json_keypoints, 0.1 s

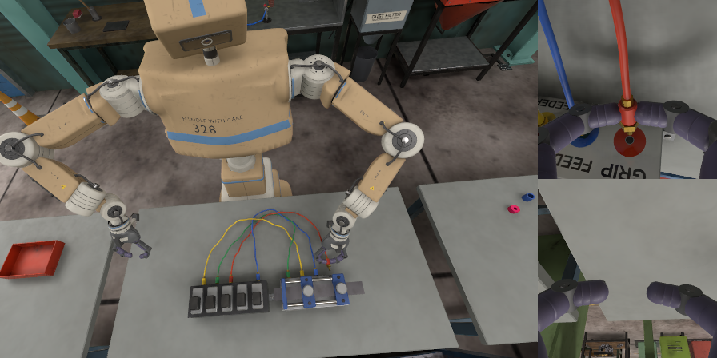R 391 -379 104, 43 -6 -90, 15 99 1, 28, tips 0 -22 130, 0 22 131. L 453 298 31, 41 -20 -89, 1 98 -21, 7, tips 0 13 130, 0 -11 130. Base. Camera 623 128 963, -51 -2 -86, 7 100 -6
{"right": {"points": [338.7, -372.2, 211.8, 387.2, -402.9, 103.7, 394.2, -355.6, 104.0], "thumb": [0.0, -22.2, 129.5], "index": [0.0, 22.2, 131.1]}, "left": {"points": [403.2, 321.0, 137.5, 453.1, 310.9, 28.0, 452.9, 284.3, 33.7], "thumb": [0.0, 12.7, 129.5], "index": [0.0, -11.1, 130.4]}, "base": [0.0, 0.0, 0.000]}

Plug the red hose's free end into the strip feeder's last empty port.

{"right": {"points": [338.7, -372.3, 211.8, 387.2, -402.7, 103.7, 394.2, -355.6, 104.0], "index": [0.0, 22.3, 131.0]}, "left": {"points": [405.6, 321.0, 137.3, 455.3, 307.2, 28.5, 455.1, 287.6, 32.8], "thumb": [0.0, 5.1, 125.9], "index": [0.0, 1.9, 122.9]}, "base": [0.0, -0.1, 0.000]}
